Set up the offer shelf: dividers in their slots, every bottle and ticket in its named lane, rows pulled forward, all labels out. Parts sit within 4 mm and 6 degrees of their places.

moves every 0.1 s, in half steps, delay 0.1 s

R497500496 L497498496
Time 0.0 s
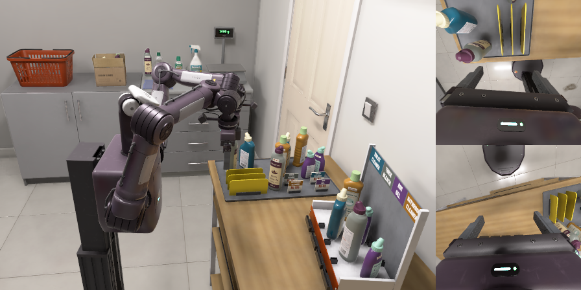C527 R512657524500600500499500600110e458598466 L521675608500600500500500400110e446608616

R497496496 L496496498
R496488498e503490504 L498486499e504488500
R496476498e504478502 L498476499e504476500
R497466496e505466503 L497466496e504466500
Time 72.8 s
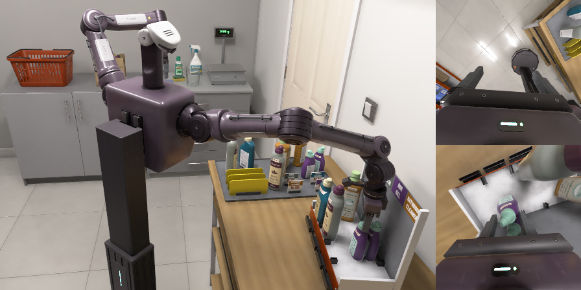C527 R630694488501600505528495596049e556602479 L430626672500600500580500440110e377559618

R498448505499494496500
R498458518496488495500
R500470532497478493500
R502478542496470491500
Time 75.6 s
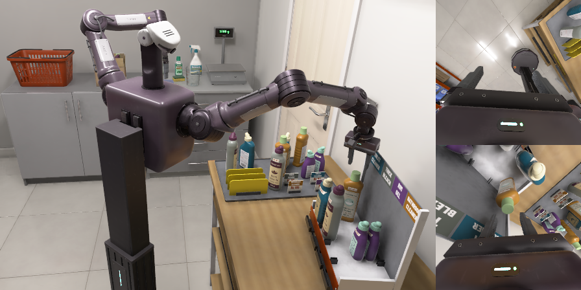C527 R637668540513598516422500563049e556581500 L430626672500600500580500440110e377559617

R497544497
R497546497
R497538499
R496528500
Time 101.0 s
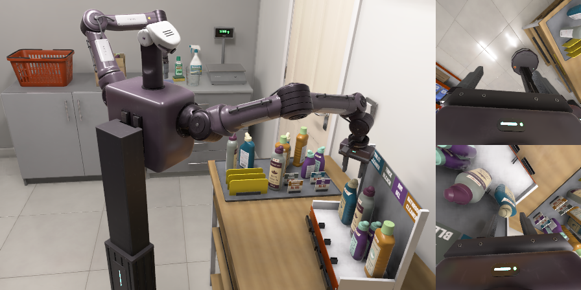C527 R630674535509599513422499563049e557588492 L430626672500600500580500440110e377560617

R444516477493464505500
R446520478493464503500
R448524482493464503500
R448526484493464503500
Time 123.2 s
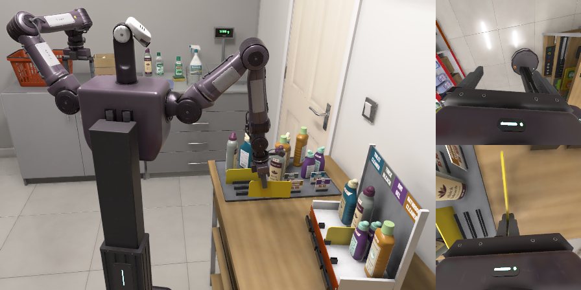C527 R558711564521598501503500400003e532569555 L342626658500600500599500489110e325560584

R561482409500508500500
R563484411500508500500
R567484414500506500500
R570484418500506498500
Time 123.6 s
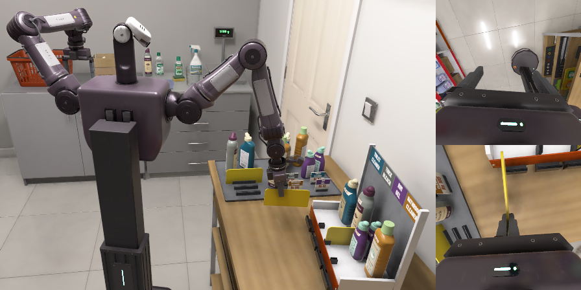C527 R572708544521598499497500400003e531569551 L342626658500600500599500489110e325560584

R575486425500506498500
R584490435
R590494444498502500500
R594496457
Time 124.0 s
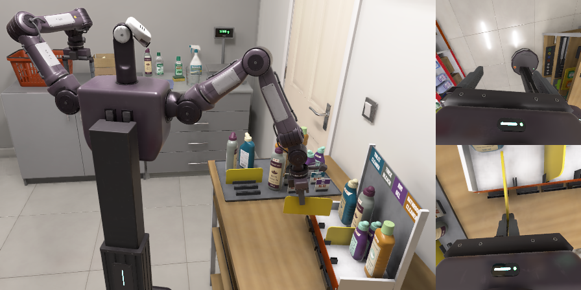C527 R588706530521598499494500400003e535574547 L342626658500600500599500489110e325560584

R596498471500498498500
R594500481500496498500
R587502488500496498500
R570500491
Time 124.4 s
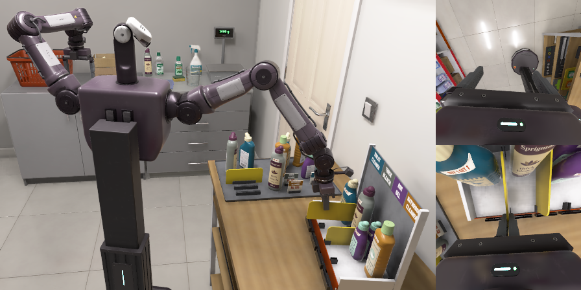C527 R612706523521598499496500400003e542584544 L342626658500600500599500489110e325560584

R549498496500498498500
R525498498
R506498499
R498498498
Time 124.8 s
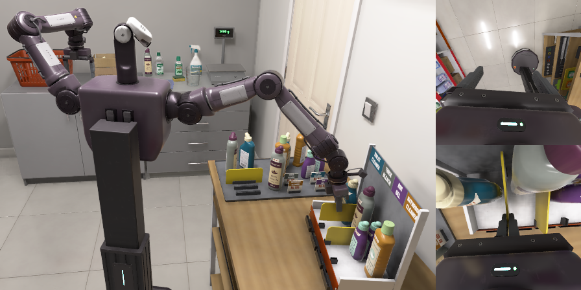C527 R621707523521598499497500400003e546592543 L342626658500600500599500489110e325560584

hold
hold
R500500498
R502504498
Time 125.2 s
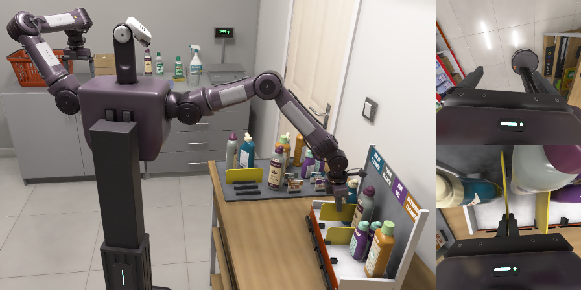C527 R621707522521598499497500400003e546592543 L342626658500600500599500489110e325560584

R504506499
R504506499
R500506498
R498508498
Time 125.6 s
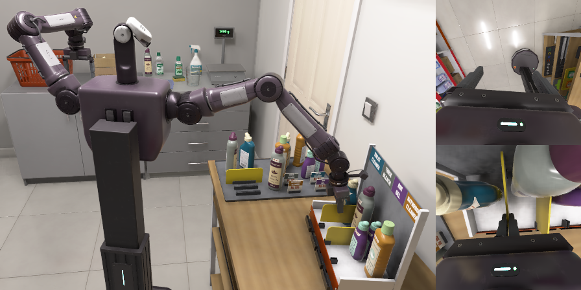C527 R623708523521598499497500400003e546594543 L342626658500600500599500489110e325560584

R498508498
R500510498
R500510498
R498510498
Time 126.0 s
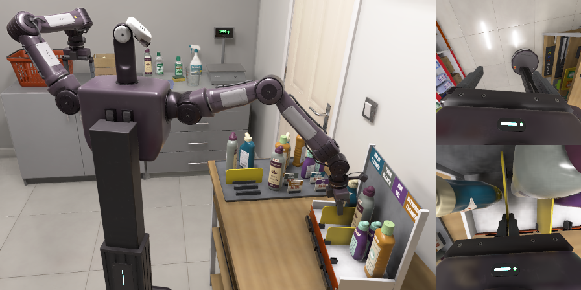C527 R623711522521598499497500400003e547596543 L342626658500600500599500489110e325560584

R498508498
R498508498
R498508498
R498508500
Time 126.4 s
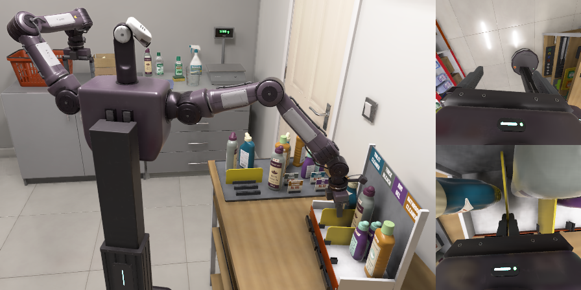C527 R623713522521598499497500400003e548598543 L342626658500600500599500489110e325560584

R498510500
R498510498
R498510498
R498506498
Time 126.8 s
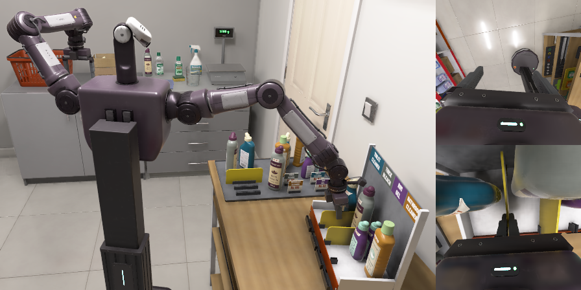C527 R623716523521598499497500400003e548600543 L342626658500600500599500489110e325560584

R498504498
hold
hold
R498500498
hold
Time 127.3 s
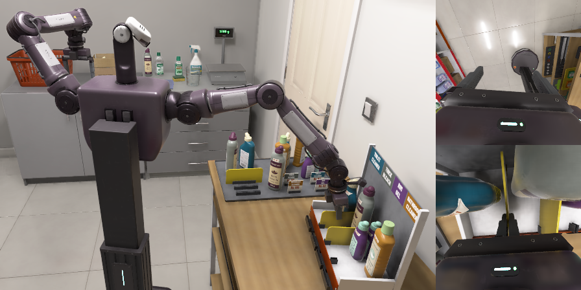C527 R623716522521598499497500400003e549601543 L342626658500600500599500489110e325560584

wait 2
R498500498500500500540
R498500498500500500540
R498500498500500500540
R498500498500500500540
R498500498500500500540
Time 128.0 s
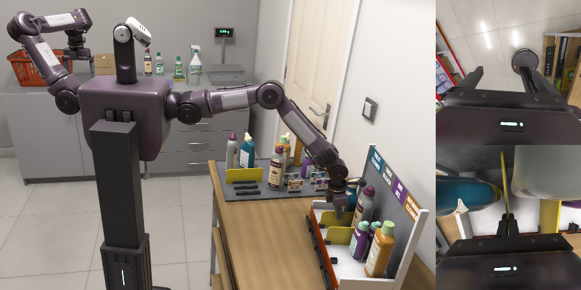C527 R623716522521598499497500400003e549601543 L342626658500600500599500489110e325560584

R498498498500500500538
hold
hold
hold
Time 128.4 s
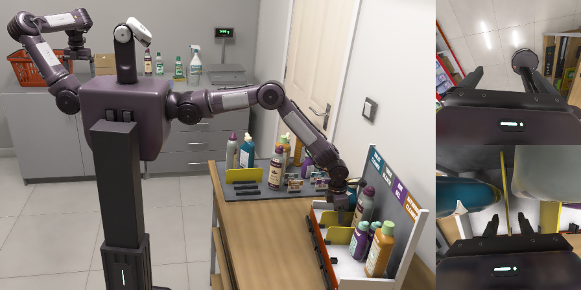C527 R623716522521598499497500400043e549601543 L342626658500600500599500489110e325560584

hold
hold
hold
R498494500
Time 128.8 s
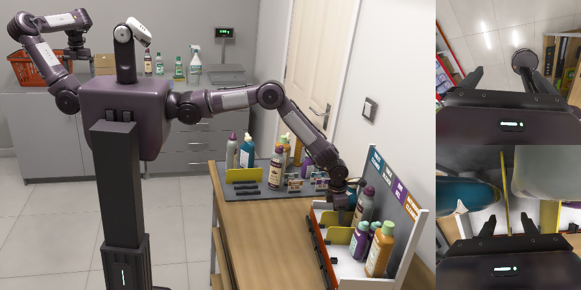C527 R623716522521598499497500400055e549601543 L342626658500600500599500489110e325560584

R498484500
R498470498
R496454497
R494446501
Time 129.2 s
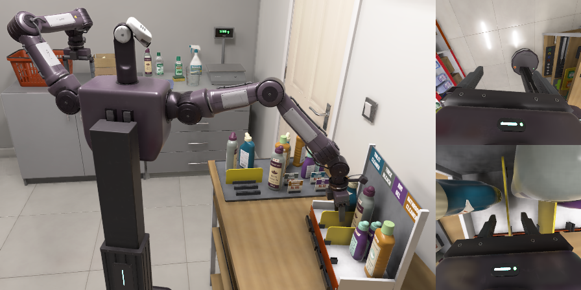C527 R623712522521598499497500400055e548598543 L342626658500600500599500489110e325560584

R490446511500498502500
R481454527501498506500
R467462551500496510500
R456466574500494510500
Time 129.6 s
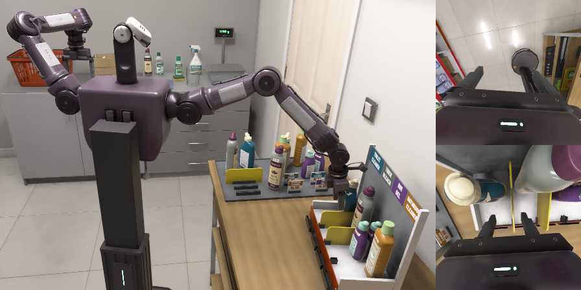C527 R620701527518598500498500400055e545589544 L342626657500600500599500489110e325560584

R448466585501492508500
R447464589501492508500
R447462591501492508500
R445462588501492506500
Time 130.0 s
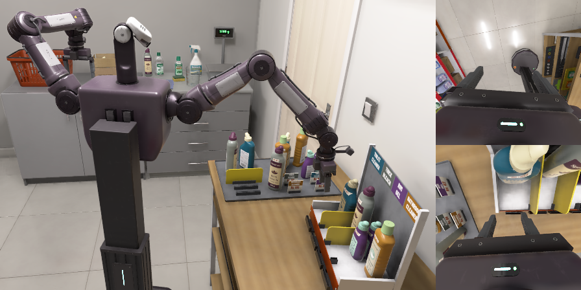C527 R610694546511599500504500400055e539578552 L342626658500600500599500489110e325560584

R447464589499492506500
R447466589499492506500
R447466591501492506500
R447464591501492506500
